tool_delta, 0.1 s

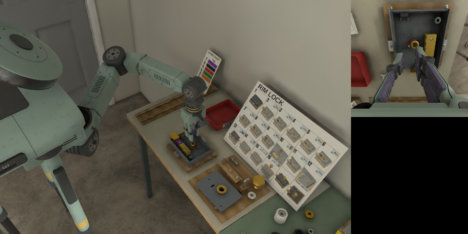R 59 1016 893, 1 100 0, -85 1 -53, 23. Base. Camera 1106, -1 72 70, 100 1 0

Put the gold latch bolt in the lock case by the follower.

R462476503500500504496 B500500500
